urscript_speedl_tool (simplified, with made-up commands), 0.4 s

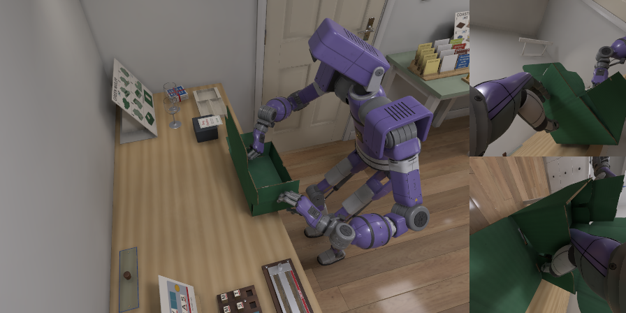R 30 990 977, -70 71 -6, 25 17 -95, 0, tips 16 41 124, 22 54 125, 4 51 125, -12 47 119. L 172 908 648, -69 51 52, 41 86 -31, 50, tips 15 -14 125, 21 -79 125, 4 -79 125, -13 -80 122. Base. Camera 1820, -2 71 70, 100 2 0

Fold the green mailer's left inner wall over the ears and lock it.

right: speedl(in_tool([0.000, 0.000, 0.000, 0.00, 0.00, 0.00]), a=5)
right: rq_move(255)
right: set_thumb([0.000, 0.000, 0.000])
right: set_index([0.000, -0.001, -0.002])
right: set_middle([0.000, 0.000, 0.000])
right: set_ring([0.000, 0.000, 0.000])
left: speedl(in_tool([0.031, -0.040, 0.049, -0.48, 0.31, 0.24]), a=5)
left: rq_move(119)
left: set_thumb([0.000, 0.013, 0.001])
left: set_index([-0.001, -0.009, 0.000])
left: set_middle([0.000, -0.005, 0.000])
left: set_ring([0.000, 0.000, 0.000])
set_base([0.000, 0.000, 0.000])
